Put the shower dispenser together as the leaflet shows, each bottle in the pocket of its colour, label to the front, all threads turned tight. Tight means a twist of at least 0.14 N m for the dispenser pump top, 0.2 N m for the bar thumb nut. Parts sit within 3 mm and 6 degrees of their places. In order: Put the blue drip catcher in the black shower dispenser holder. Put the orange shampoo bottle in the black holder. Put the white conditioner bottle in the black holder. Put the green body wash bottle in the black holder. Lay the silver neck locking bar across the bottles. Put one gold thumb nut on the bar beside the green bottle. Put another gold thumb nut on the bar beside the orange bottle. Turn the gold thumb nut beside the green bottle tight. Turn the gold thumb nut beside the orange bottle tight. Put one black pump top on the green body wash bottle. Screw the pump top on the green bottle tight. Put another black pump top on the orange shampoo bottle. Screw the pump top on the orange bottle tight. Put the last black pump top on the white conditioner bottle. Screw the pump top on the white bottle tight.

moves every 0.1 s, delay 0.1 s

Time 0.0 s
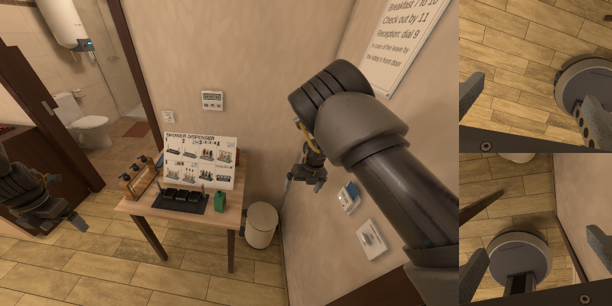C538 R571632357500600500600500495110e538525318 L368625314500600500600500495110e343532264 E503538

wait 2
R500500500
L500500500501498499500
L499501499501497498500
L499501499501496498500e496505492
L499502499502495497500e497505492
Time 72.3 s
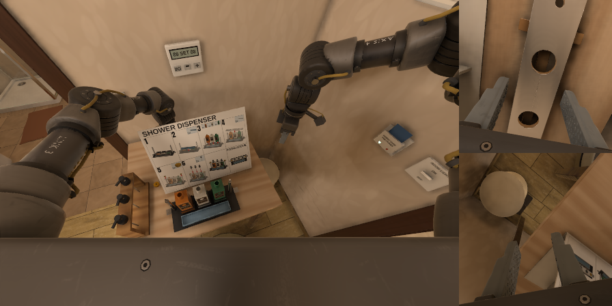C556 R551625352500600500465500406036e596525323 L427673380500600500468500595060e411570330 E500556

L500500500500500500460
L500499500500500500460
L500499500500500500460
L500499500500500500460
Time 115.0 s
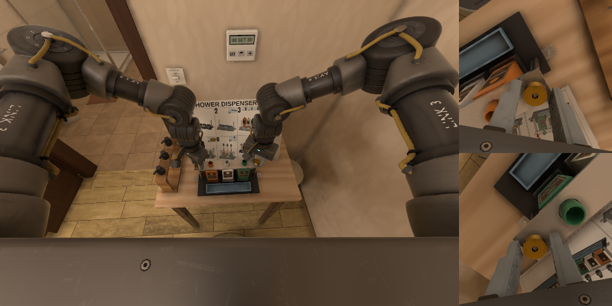C556 R525643335500600500408500540032e575538332 L464642332500600500416500555032e412542332 E500556

R500500500500438500500 L500500500500438500500
R500499501500438500500 L500500500500439500500e497506500
R500500500500439500500 L500500500500439500500
R500500500500438500500e499497500 L500500500500438500500
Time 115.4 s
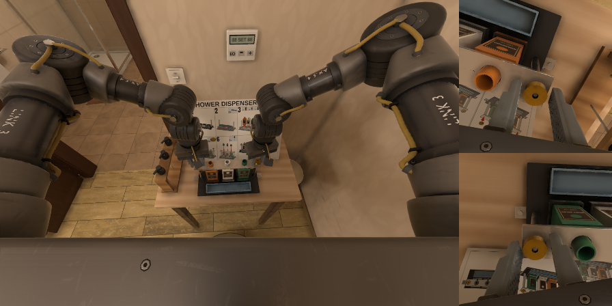C556 R525642334500600500409500459032e573534331 L465642332500600500403500475032e411545331 E500556

R500500500500438500500 L500500500500438500500
R500500500500438500500 L500500500500438500500
R500500500500438500500e502502500 L500500499500437500500e500500500
R500500500500438500500 L500500499500437500500e502492501
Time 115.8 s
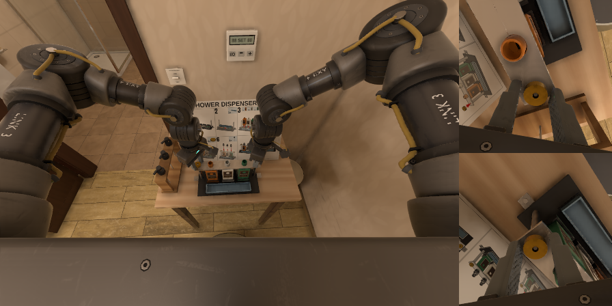C556 R525643334500600501480501402032e572533331 L464643332500600500463500407032e409549331 E500556

R500500500500438500500e501500500 L500499500500438500500
R501500500500438500500e503503500 L501499500500438500500
R500500499499438500500 L500501499499438500500
R500499500500438500500 L500500500500438500500e500501500
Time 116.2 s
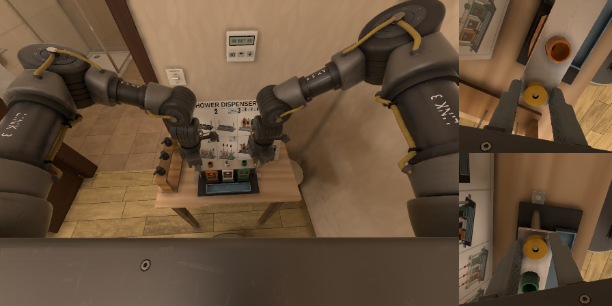C556 R525643335500600501550501413032e572534332 L464643332500600500535500406032e410548332 E500556

R499500500500437500500 L500500500500438500500e503495500
R500500500500450500468 L500499500500450500468
R500499500500473500500 L500499500500472500500
hold
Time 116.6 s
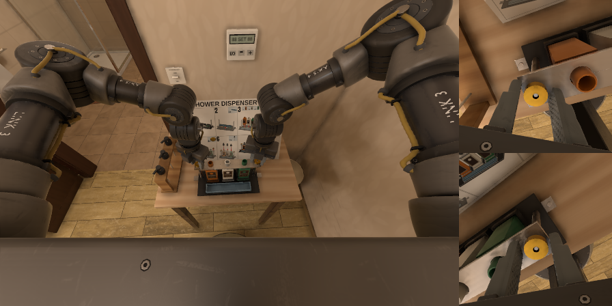C556 R525642335499600500597501475031e571530331 L464641332500600500591500459032e410547331 E500556

R500500500500499500500
hold
hold
R500500500500513500500 L500500500500513500500e503497500
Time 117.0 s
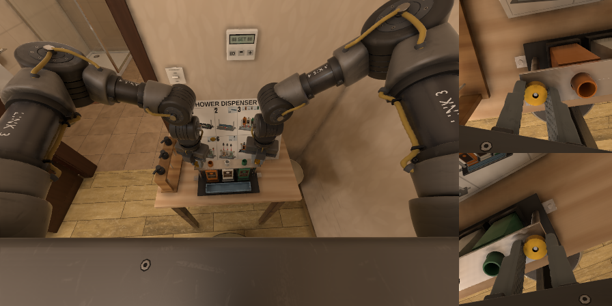C556 R525642335499600500598501482024e571530331 L464641332500600500594500466024e410547331 E500556

R500500500500535500500 L500501500500535500500
R500500500500553500500 L500501500500553500500e502490501
R500500500500560500500 L500501500500561500500
R500500500500562500500 L500501500500562500500
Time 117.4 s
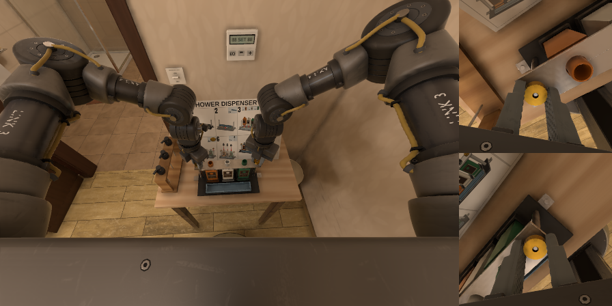C556 R525643335500600500579501438024e572533331 L464642332500600500567500426024e410546331 E500556

R500500500500563500500 L500501500500562500500
R500500500500562500500 L500501500500562500500e506493500
R500500500500562500500 L500501500500563500500
R500500500500562500500 L500501500500562500500
